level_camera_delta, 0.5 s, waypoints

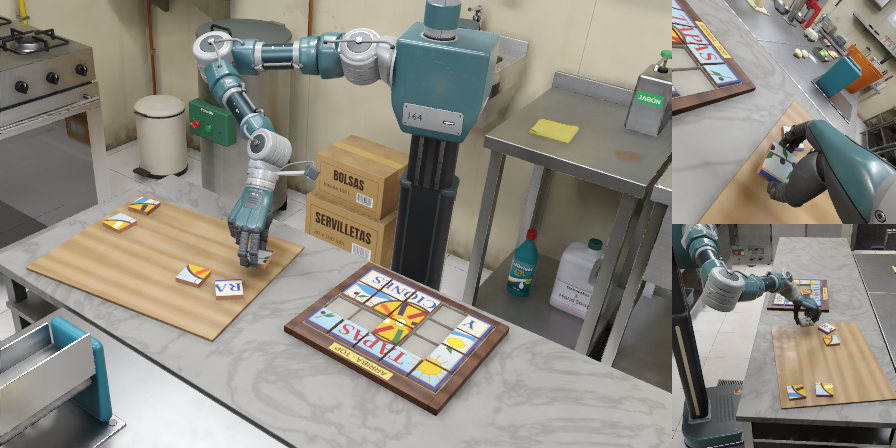R -112 844 1249, 0 100 -1, -29 0 -96, 49, tips 15 15 124, 24 79 125, 6 79 125, -10 42 56, -22 41 51. Base. Camera 897, 3 52 85, 100 -6 0

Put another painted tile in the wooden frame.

R581479447500437501485t500515498i499494499m500492499r500500500l501499500 B499499500
